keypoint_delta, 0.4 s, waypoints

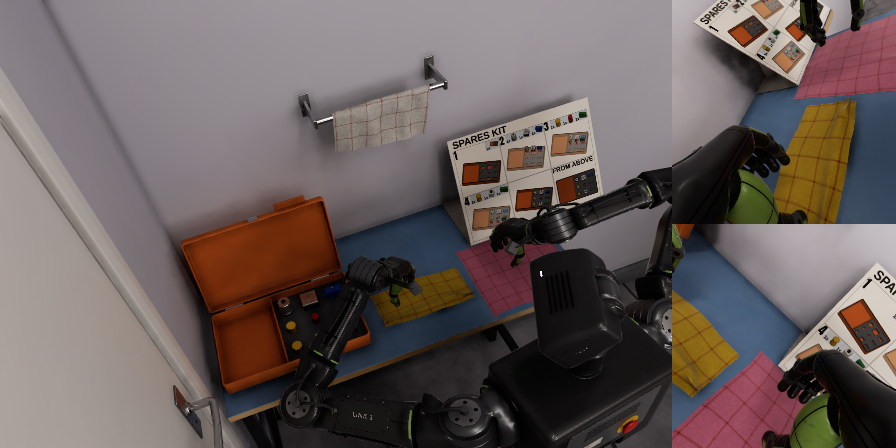R 271 1053 904, -6 100 5, -47 -7 88, 45, tips 15 17 124, 21 77 126, 4 77 125, -13 78 121, -28 80 109. L 5 1071 833, 4 100 4, -48 6 -87, 52, tips 15 -13 124, 21 -80 125, 4 -81 125, -13 -81 122, -27 -83 110. Base. Camera 1152, -10 69 71, 99 15 0

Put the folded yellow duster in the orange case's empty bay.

R582506545501498496505503488t500500500i500500500m500500500r500500500l500500500 L531519528475497515517503464t500500500i500500500m500500500r500500500l500500500
